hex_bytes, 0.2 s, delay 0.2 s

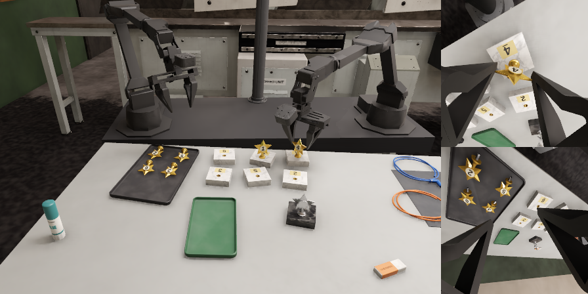R -120 362 900, 22 93 -30, 79 1 61, 64. L 233 458 841, 1 100 1, 71 -1 -70, 50. Camera 526, 0 49 87, 100 0 0

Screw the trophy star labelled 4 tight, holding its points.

8008008008008008000638008068017F8801B7D651
